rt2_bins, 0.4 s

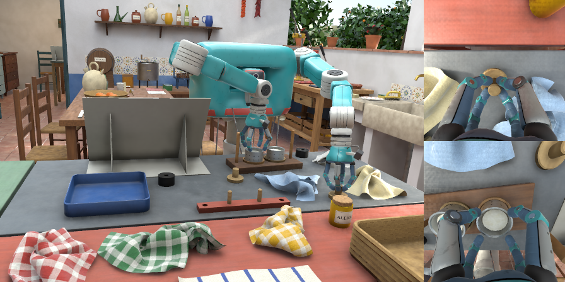R 316 -61 85, -1 0 -100, -76 -65 0, 63, tips 0 -38 123, 38 0 123, 0 38 123, -38 0 123. L 637 77 38, 23 -6 -97, 63 -76 19, 17, tips 0 13 123, 13 0 123, 0 -17 123, -17 0 122. Base. Camera 1489 -644 452, -91 32 -26, 32 95 4

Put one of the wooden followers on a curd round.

0 128 128 141 128 128 128 146 128 131 128 125 128 128 128 124 128 132 128 128 128 128 129 128 128 128 252 128 128 128 128 128 128 128 128 128 128 128 128 128 128 128
